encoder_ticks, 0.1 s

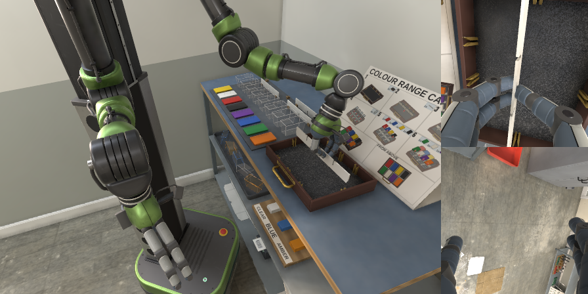R joints 47 -23 126 -2 -109 -13, 294 -427 173, 46 -31 -83, 69 -47 56, 126, tips 0 -75 146, 12 74 147, -12 74 147. L joints -13 25 60 23 -104 53, 575 80 96, 14 12 -98, -78 -60 -18, 0, tips 0 7 144, 12 -6 146, -12 -6 146. Torso joints 816. Base. Camera 513 -628 643, -31 73 -60, 94 33 -9
2581,1788,3482,2031,806,1899,126,0,-75,146,12,74,147,-12,74,147,1895,2336,2730,2309,864,2650,0,0,7,144,12,-6,146,-12,-6,146,816,0,0,2048

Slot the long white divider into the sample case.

2579,1788,3482,2030,806,1900,126,0,-75,146,12,74,147,-12,74,147,1884,2334,2727,2317,873,2658,0,0,-13,133,12,14,135,-12,14,136,816,0,0,2048
